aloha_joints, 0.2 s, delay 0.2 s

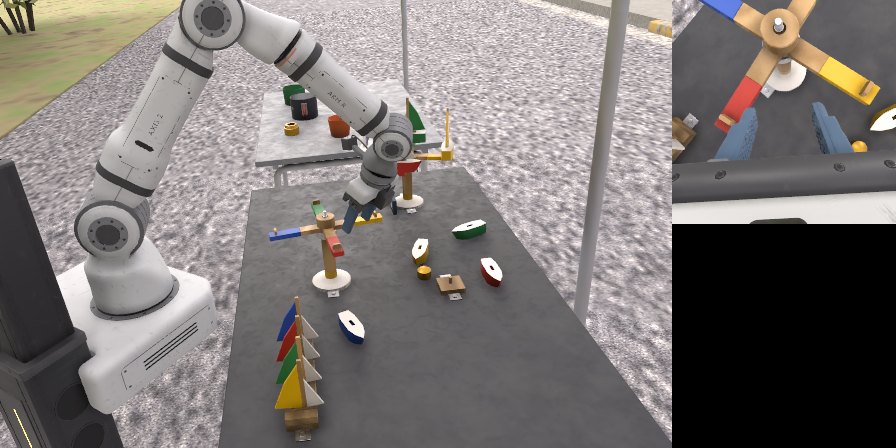R joints 47 31 106 23 63 36, 426 -279 187, 7 45 -89, 99 -13 1, 54. Torso joints 533. Base. Camera -477 -873 737, 72 52 -46, 55 -83 -9
[0.826, 0.533, 1.852, 0.410, 1.107, 0.620, 0.49, 0.533, 0.000, 0.000, 0.000]

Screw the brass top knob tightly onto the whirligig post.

[0.736, 0.658, 1.666, 0.099, 1.151, 0.200, 0.49, 0.533, 0.000, 0.000, 0.000]
